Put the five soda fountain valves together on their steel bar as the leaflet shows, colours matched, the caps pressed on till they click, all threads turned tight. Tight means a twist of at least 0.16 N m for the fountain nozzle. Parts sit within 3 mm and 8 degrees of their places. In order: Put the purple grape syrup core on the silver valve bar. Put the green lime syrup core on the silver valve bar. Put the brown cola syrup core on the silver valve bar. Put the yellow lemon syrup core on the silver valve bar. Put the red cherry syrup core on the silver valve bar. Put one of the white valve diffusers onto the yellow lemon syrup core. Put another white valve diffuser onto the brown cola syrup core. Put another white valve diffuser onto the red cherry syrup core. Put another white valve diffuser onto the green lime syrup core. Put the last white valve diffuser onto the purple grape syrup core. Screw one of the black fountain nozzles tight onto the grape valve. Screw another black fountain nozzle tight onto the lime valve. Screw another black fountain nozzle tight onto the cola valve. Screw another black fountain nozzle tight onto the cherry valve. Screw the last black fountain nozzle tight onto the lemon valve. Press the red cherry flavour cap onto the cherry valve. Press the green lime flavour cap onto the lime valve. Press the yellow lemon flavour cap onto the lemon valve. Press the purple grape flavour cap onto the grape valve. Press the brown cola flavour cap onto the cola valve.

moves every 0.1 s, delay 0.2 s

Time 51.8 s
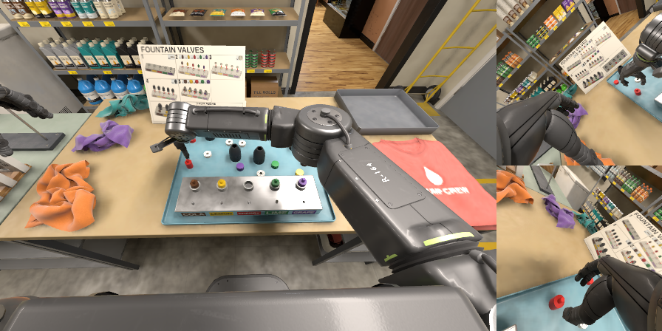C553 R447609348500600499442501582045t512511605i520568606m505568606r492534555l482533550e535558312 L399555312500600500502500400081t513510603i518411604m503411605r489410602l476412586e377526219 E499553

hold
R501511499t500503500i500497500m501497500
R501523499t500505500i500495500m501495500e497518497
R501533499t500505500i500495500m500494500e498529494
R501534499t500501500i500499500m500498500
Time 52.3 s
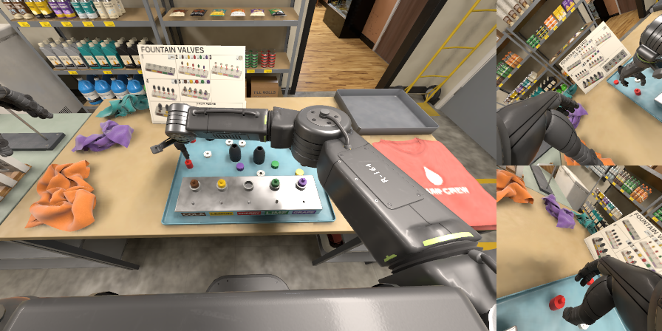C553 R447611348500600500442500582042t512512605i520566606m505567606r492534555l482533550e534561312 L399555312500600500502500400081t513510603i518411604m503411605r489410602l476412586e377526219 E499553

R502527499t501505499i500497499m500497499
R501517498t500501500i500498500m500499500
R501508499t500503500i500498500m500498500
R501503499t500508499i500496500m500495499r500500498l500500499
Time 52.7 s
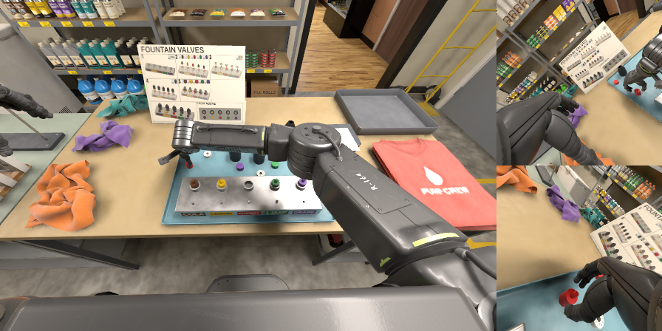C553 R447622348500600499442501581032t513517604i520562605m505562605r492534555l482533550e534568310 L399555312500600500502500400081t513510603i518411604m503411605r489410602l476412586e377526219 E499553

Rt500500501i501500500m499500500r500499500l500500501
Rt500498500i500501500m500502500
Rr500500501
Rt500503500i500497500m500497500
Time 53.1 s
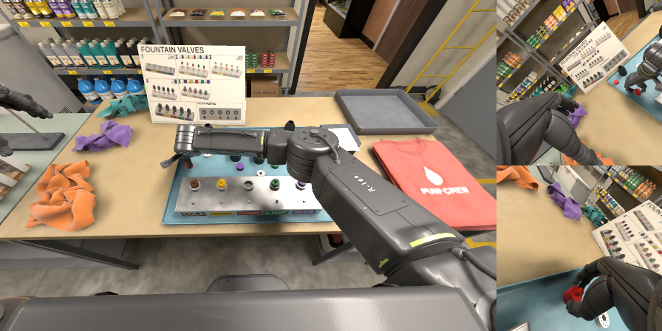C553 R447623348500600500442500582027t513520605i520560605m505560605r492534555l482533550e534569310 L399555312500600500502500400081t513510603i518411604m503411605r489410602l476412586e377526219 E499553

Rt500505500i500495500m500495500
Rt500505500i500495500
Rt500505500i500495500m500495500
Rt500501500i500499500m500499500
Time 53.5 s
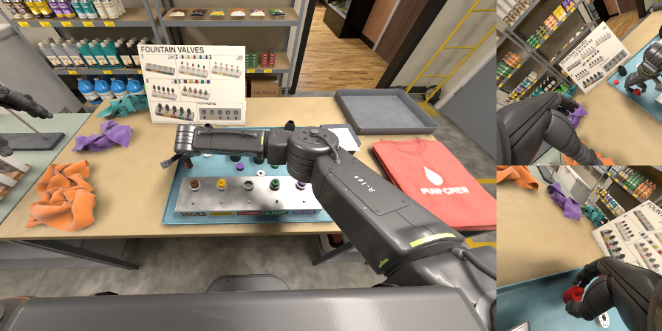C553 R447623348500600500442500582025t513521604i520558605m505558605r492534555l482533550e534569310 L399555312500600500502500400081t513510603i518411604m503411605r489410602l476412586e377526219 E499553

Rt500506498i500497499m500497499r500500499l501500499
R501498499t501512496i499495498m500495498r500500497l501500498
R501494499t501514495i499494498m500494497
R501488499t501512496r500500498l500500498
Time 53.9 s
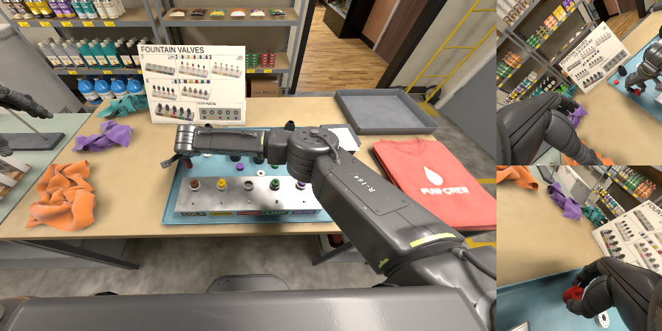C553 R447623348500600500442500582020t513523604i520555605m505556605r492534555l482533550e534569310 L399555312500600500502500400081t513510603i518411604m503411605r489410602l476412586e377526219 E499553

R503476498t501513496i499493498m500493497r500500498l500500498
R506465496t501512497r500500498
R518457490r500500498l500500498e522478509
R532457483e534476511
